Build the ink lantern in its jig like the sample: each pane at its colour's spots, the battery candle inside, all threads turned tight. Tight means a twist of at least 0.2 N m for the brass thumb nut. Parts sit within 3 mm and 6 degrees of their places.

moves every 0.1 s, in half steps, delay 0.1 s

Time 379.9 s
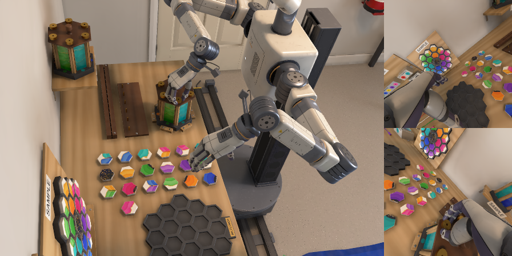C548 R513759520500600499409500459018t516530624i524563625m506564625r490543556l478541551e505701611 L536722422500600500598500521096t515512623i521394624m504394625r487393622l472396602e628720425

R500500500503614501500
R500500500502612499500t501506499m500497499
R500500500502596499500t501503500i500498500m500499500
R500500500502574499500t500499500i500501500m500501500e520508445
R503500501500544500500t500497500i500503500m500503500
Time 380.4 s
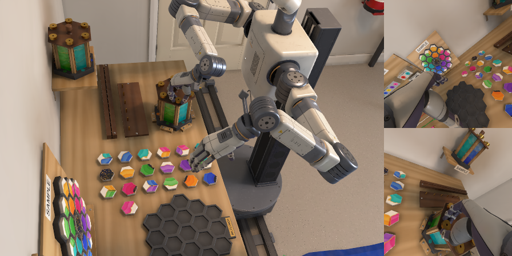C548 R513759520500600500411500546019t516529625i524563625m506564625r490543556l478541551e511699588 L536723422500600500598500521096t515512623i521394624m504394625r487393622l472396602e628720425

R503500501t500496500i500506500m500505500
Rt500494500i500508500m500507500r500499502l500499503
Rt499495500i499508500m500505500r500498506
Ri500504500r500499504l501497504
Ri500501500m501501500r500499503l501499505
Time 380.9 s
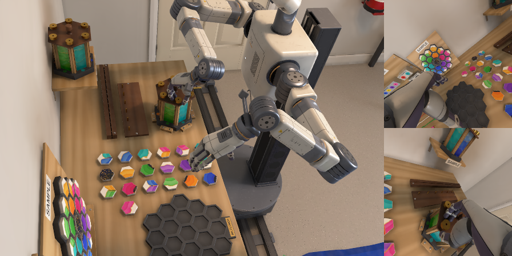C548 R513759520500600500418500557034t516523624i524572625m506571625r490541560l478540554e513699584 L536722422500600500598500521096t515512623i521394624m504394625r487393622l472396602e628720425

R499500498502490499500i500499500r500498504
R500500500500468500500
R498500501500440500500l500500502
R498500501500414500500r500500502
R500500500500398500500
